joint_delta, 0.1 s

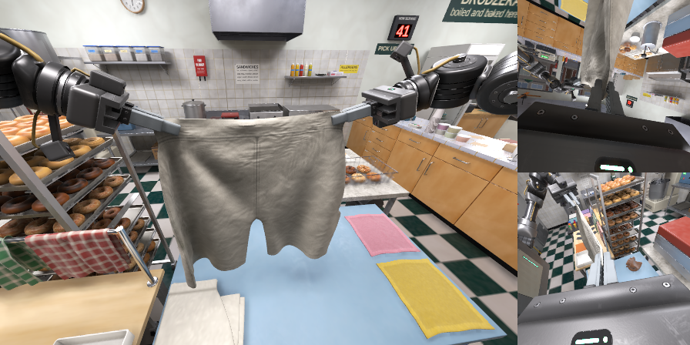R joints 138 70 -106 108 -29 47 -77, 481 -264 1564, 26 90 -34, 96 -27 0, 3. L joints 132 46 -95 113 -31 26 119, 480 75 1566, 24 -85 -47, 96 27 0, 9. Torso joints 943. Base. Head -12 32. Camera 138 -19 1662, 83 -17 -52, -20 -98 0

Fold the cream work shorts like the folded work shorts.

R501501500500498502499497 L500502500502501499499491 B500500500 E500500
